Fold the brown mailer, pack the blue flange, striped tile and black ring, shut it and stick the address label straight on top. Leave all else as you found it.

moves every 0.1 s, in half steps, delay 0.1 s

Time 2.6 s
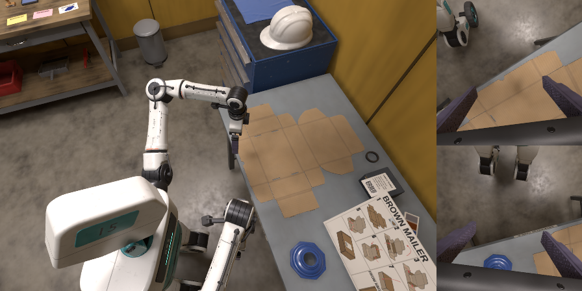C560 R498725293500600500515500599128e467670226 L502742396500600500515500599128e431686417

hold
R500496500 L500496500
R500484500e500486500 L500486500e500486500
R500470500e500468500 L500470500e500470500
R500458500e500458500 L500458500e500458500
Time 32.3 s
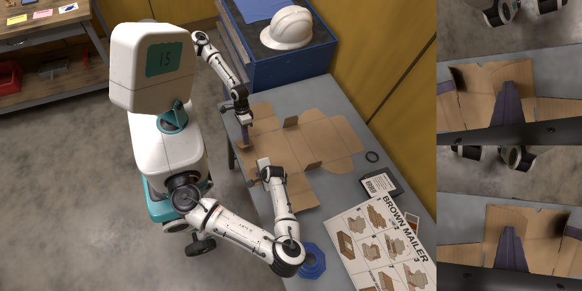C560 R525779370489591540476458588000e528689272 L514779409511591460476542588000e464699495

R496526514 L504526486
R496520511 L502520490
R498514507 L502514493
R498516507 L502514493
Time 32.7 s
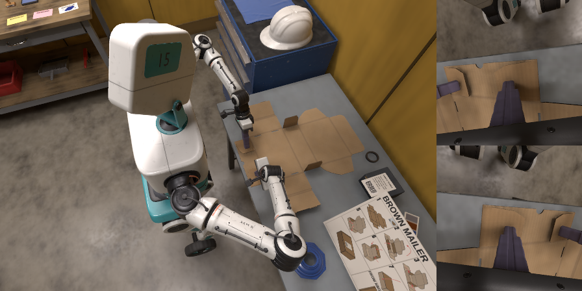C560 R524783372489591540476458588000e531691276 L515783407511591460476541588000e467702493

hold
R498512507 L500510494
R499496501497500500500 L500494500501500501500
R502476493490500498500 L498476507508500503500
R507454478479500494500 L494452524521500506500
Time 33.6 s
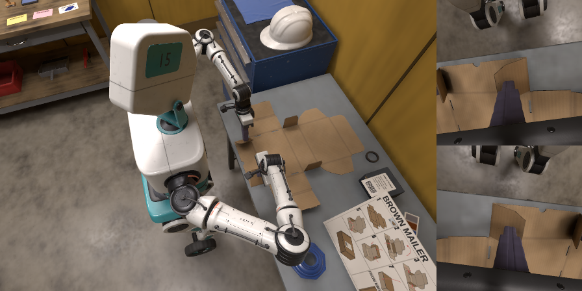C560 R526773367493597525475474593000e531683279 L513773412507597475475526593000e470694492

Le504494496
hold
hold
hold
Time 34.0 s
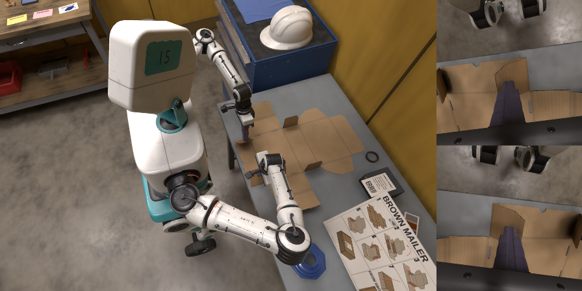C560 R526773367493596525475474593000e532682279 L513773412507597475475526593000e471693492

L501500501
hold
R503488492499490499500 L498490507
R506468476496476496500 L496474517
R506452468498466494500 L494462524
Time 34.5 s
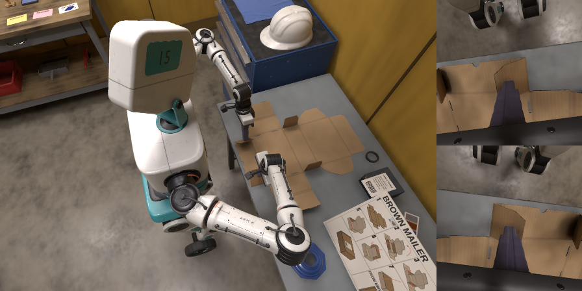C560 R526772366493597525472474592000e531682278 L513772413507597475475526593000e470693492

R506450465498462494500 L494460527
R506460471496462496540 L503460521503500500540
R505474482495464494540 L519464515507500502540
R503488492495464494540 L532474503508500503540
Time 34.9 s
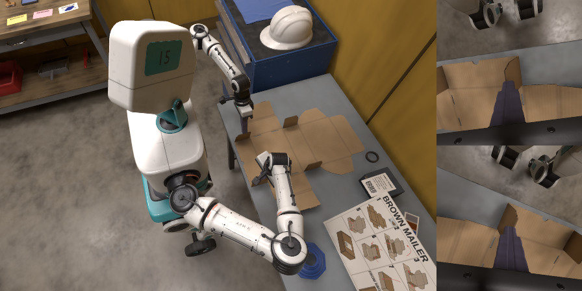C560 R527762359491597521447478582000e528678273 L513764418507597476475525593000e465689495

R500494497498462494540e506488519 L539486492510500505540
R499498501498462494540 L545492487511500504540
R499498501496464493540 L546494486513500502540
R499498501495464494540 L545496484513500502540
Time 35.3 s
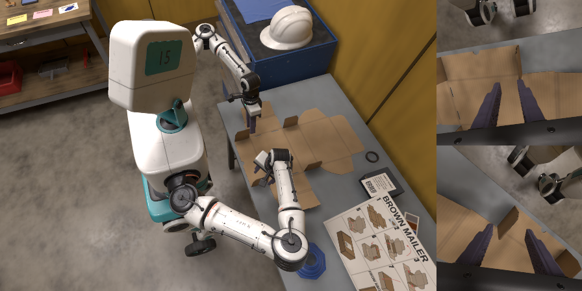C560 R528760358491598515425483564073e529675275 L521760417504598483474518595040e474686489

R500498500496462496524 L545496484513500502540
R500498500498462494500 L545496484511500504540e547484450
R499498501496464493500 L545496484510500502528
R499498501496464493500 L545498482511500501500
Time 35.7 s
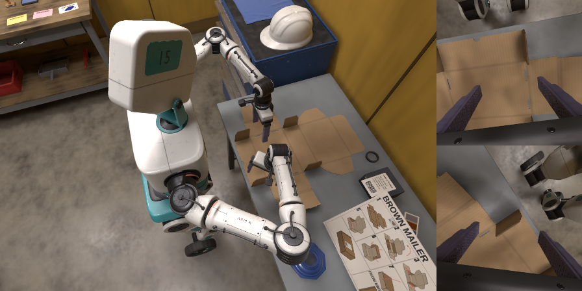C560 R528760358492599510410488541116e530675278 L531759414501600492474508596119e485683479

R500498500498464494500 L542502479508500501500
R500500500496462496500 L540506473506500500500
R500500503496462496500e506490519 L534510470506500500500
R500498503496464493500 L532514467
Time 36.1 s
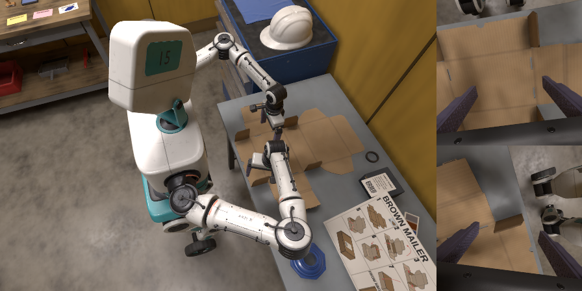C560 R527759358494600506402493518116e532675282 L539759410500600498474502596127e493683468

R501496501496464493500 L529518464
R500498500498464494500 L526520463
R501498501498464494500 L525520462
R500498500496472496500 L519514470
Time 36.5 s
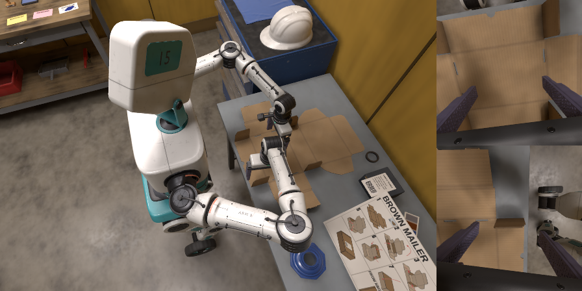C560 R528759359498600502401498486116e533673285 L546762401499600500474500596127e499685459

R500498500499486499500 L509506486
L503502497
R499500501500500500500
hold
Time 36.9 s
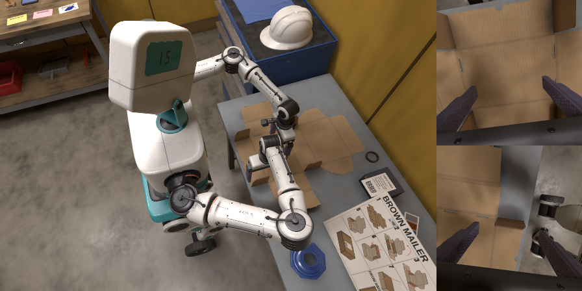C560 R528758359500600500404500473116e533673286 L549764398500600500474500596127e501687454

hold
R500522500500500500484 L500542500e503514495
R500542500 L500584500
R499550499 L500592500
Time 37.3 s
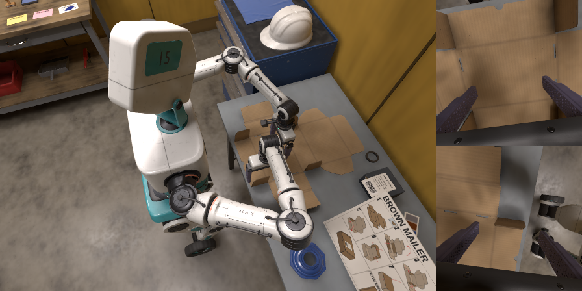C560 R528759359500600500404500473116e533673287 L549765397500600500474500596127e501688454

R497548500e507516507 L501576501
R497548500 L500562500
R500546500 L500548500
R500530500 L500528500
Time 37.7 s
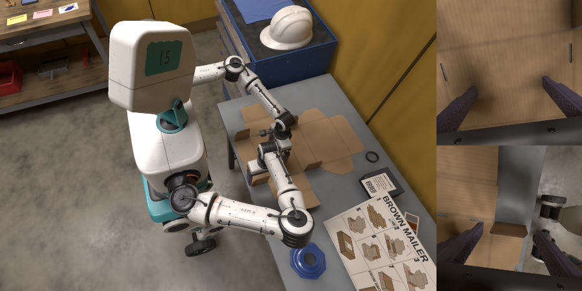C560 R527771359500600500404500473100e535678289 L549785398500600500474500596127e501697452

hold
hold
hold
hold
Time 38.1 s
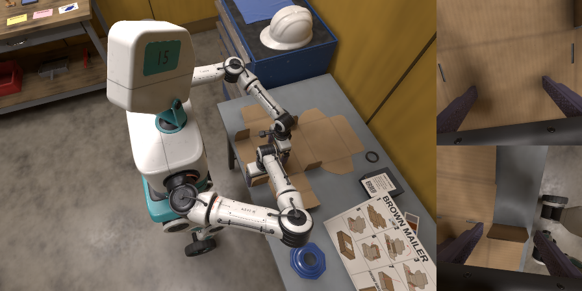C560 R527775359500600500404500473100e535680289 L549785398500600500474500596127e501698451

hold
R506502500
hold
R506502500
hold
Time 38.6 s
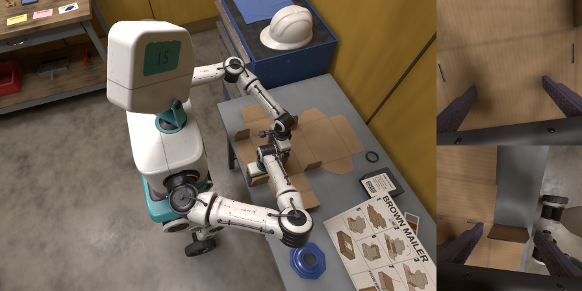C560 R527775359500600500404500473100e535680289 L549785398500600500474500596127e501698451

hold
hold
R510502502500500500492
R515504502
R518496505
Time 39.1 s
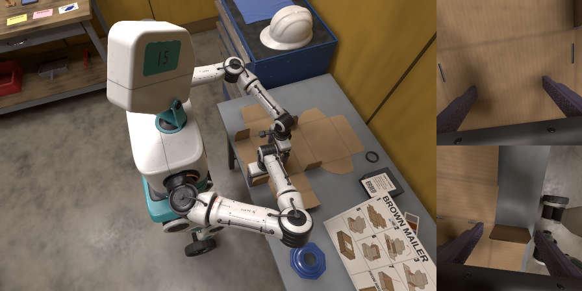C560 R528775359500600500404500473100e535681289 L549785398500600500474500596127e501698451

R522486507
R529478509
R538474509
R545472511
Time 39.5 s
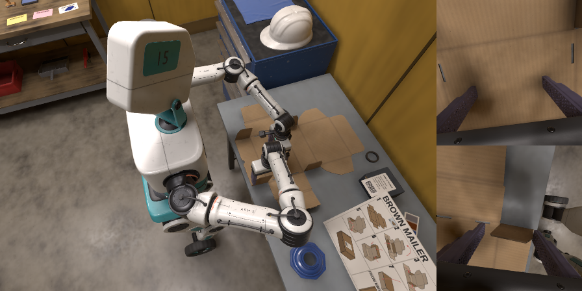C560 R531772360499600500404499473093e535680290 L549785398500600500474500596127e501698451

R549474513
R556478515
R559484515
R563492517e503494516
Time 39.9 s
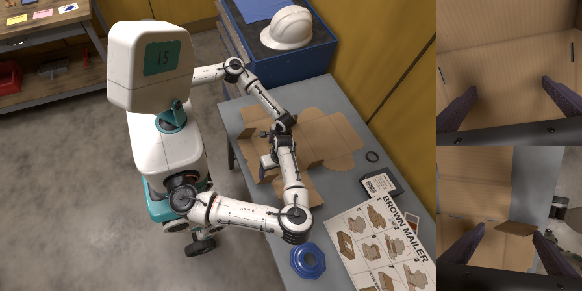C560 R540765362498600499404498473094e535678291 L550785398501600500472500596127e501698451

R566502517e504496520
R566514514
R563524514
R555534510
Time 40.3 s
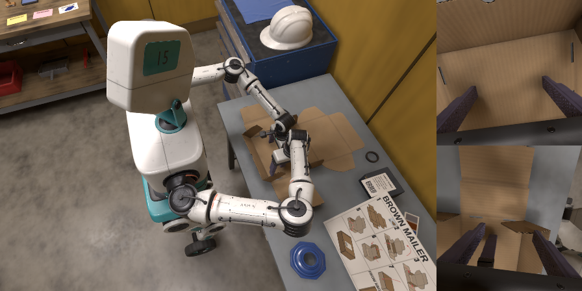C560 R551762366497600499404497473093e536677295 L550785398501600500472500596127e501698451

R546540507
R532538503
R517532501
R495510494
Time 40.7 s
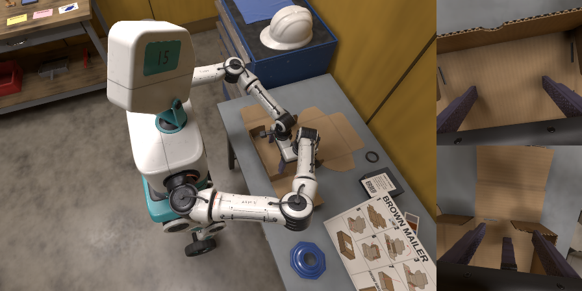C560 R560765368498600500404498473091e538679299 L550785398501600500472500596127e501698451

R478484490
R478466490e493474480
R495454497502500496536e492468485
R538468509e499482511
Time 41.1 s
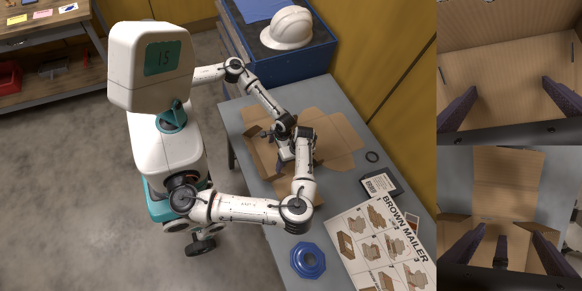C560 R556759367500600500404500473092e537677297 L550785398501600500472500596127e501698451

R582484524
R603498529
R605510528
R595530526
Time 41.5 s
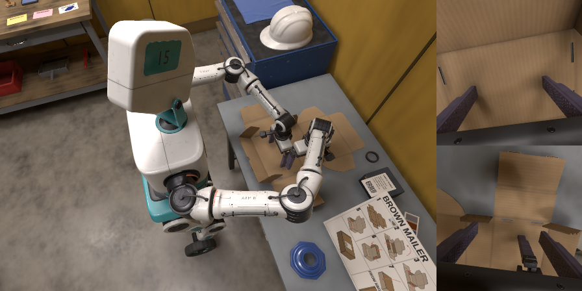C560 R570755370500600500404500473119e538676304 L550785398501600500472500596127e501698451

R578554522
R546580513e501544547
R514594504
R489570496
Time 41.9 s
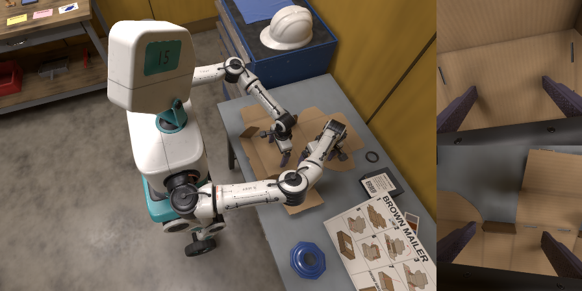C560 R586768375499600500404499473128e539685318 L550785398501600500472500596127e501698451

R476532494
R475502493
R472492493
R468484491
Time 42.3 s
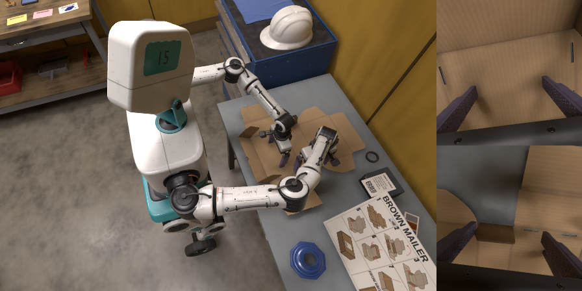C560 R583774374502600501404502473128e539688314 L549785397500600500474500597127e501698451

R462478491498500507500
R457476487496500511500
R451478487496500514500e499480487
R447480485495500518500
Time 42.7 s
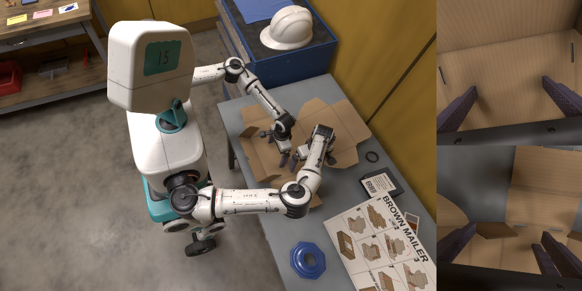C560 R577768372502600501404502474128e539684309 L549785397500600500474500597127e501698451

R444482485493498522500
R443488484491498526500
R443494484491500526500
R443504484494500524500
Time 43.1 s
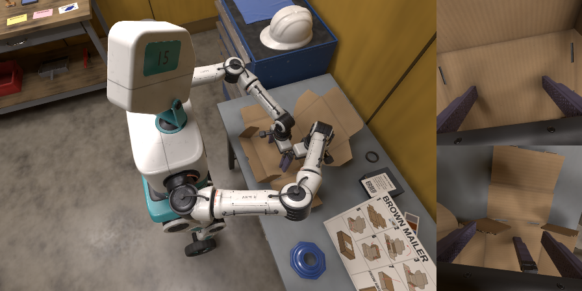C560 R567762370491600498404491474128e538680306 L549785397500600500474500597127e501698451

R446510484494500521500
R451514484493500519500e500506497
R460516488493500517500e500504500
R464516489
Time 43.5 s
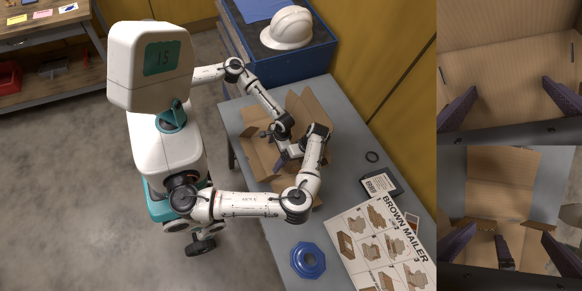C560 R555761367479598495406479475128e538681304 L549785397500600500474500597127e501698451

R464516489
R460516488500498503500
R460518488500498497500
R472522490502500490500
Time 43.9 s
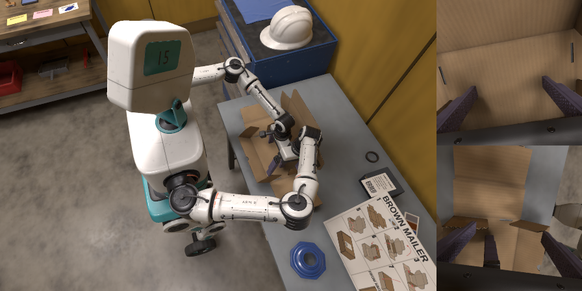C560 R549763365482598495405481474128e538680300 L549785397500600500474500597127e501698451

R488524495502500485500
R504520499
R517514504500500503481
R524512506499500508500
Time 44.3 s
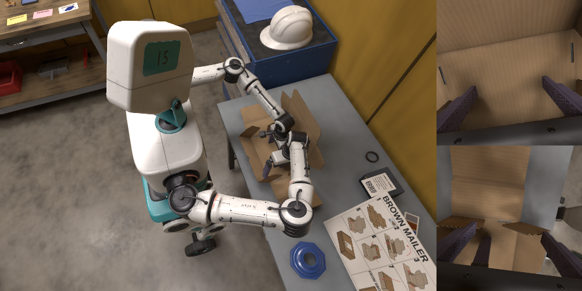C560 R547765364491600497404491474127e537679295 L549785397501600500474500597127e501698451

R527514506498500510467
R531520505e506508524
R527524503497500505462
R521526503499500499500
